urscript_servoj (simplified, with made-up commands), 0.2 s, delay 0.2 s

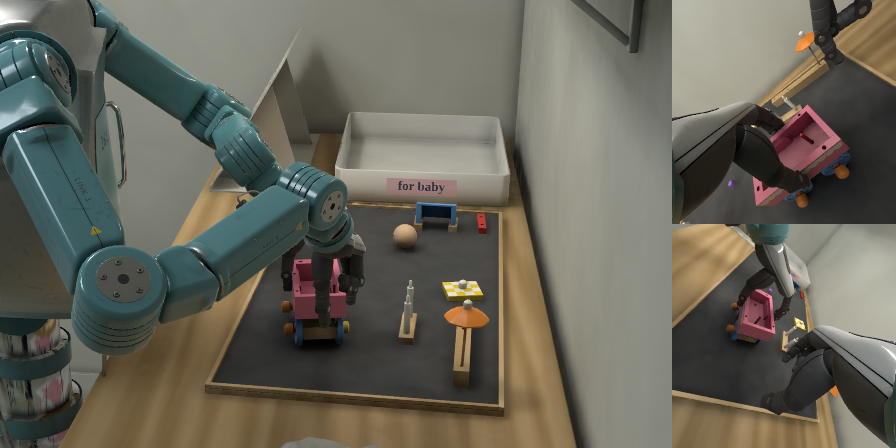R joints 32 50 -32 114 67 -68 -15, 444 -209 132, 0 0 -100, 57 82 0, 39, tips 15 9 124, 15 84 126, 6 44 74. L joints 58 8 -82 101 16 -94 82, 436 -41 92, 0 1 -100, -100 4 0, 68, tips 15 -4 125, 24 -87 125, 6 -87 125. Torso joints 328. Base. Camera 251 -1559 791, 13 92 -37, 99 -13 1
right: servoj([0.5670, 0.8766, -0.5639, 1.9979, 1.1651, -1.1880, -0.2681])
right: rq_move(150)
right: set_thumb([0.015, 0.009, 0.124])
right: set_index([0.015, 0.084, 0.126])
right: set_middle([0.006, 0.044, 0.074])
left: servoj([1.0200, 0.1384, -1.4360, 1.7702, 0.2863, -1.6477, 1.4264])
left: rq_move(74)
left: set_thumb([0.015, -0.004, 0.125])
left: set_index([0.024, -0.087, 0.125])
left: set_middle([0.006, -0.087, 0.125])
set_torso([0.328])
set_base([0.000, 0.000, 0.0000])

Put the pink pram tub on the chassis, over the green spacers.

right: set_thumb([0.015, 0.009, 0.125])
right: set_middle([0.006, 0.044, 0.075])
left: servoj([1.0166, 0.1387, -1.4380, 1.7662, 0.2828, -1.6426, 1.4271])
left: rq_move(53)
left: set_thumb([0.015, 0.001, 0.125])
left: set_index([0.024, -0.092, 0.125])
left: set_middle([0.006, -0.092, 0.125])
set_base([0.000, 0.000, -0.0001])
